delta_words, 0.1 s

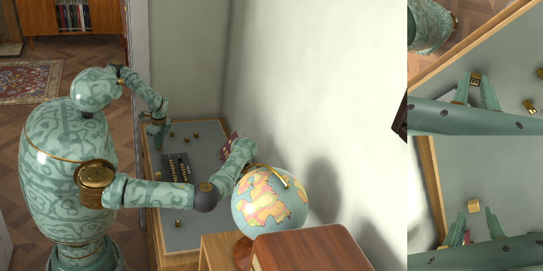R 187 1027 1090, 0 100 0, -91 0 -42, 35. L -144 1049 1398, 0 100 -1, 58 1 82, 19. Base. Camera 1941, 3 58 82, 100 -5 0

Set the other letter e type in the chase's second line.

R right 0 L right 10 up 24 near 10 cw 5 close 11 B500500500
